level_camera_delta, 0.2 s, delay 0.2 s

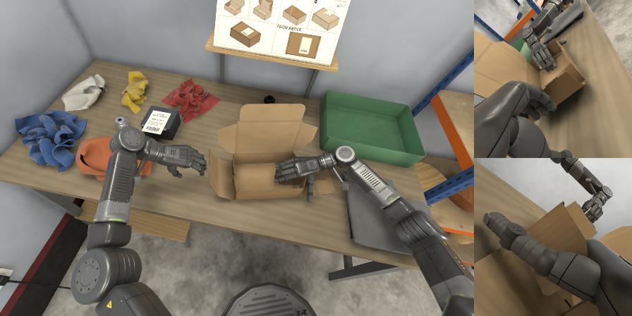R 242 742 407, -52 85 9, -82 -47 -32, 47, tips 118 39 55, 22 106 124, 5 95 125, -13 87 121, -29 103 103. L -116 636 357, 20 98 7, -97 21 -9, 60, tips 15 -9 124, 21 -84 126, 4 -85 126, -13 -85 122, -28 -87 109. Base. Camera 734, 5 83 55, 100 -6 0

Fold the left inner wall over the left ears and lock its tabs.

R499513497497500501498t500500500i501501499m497495502r500500500l501501500 L515497502t500500500i500500500m500500500r500500500l501500500 B500500500
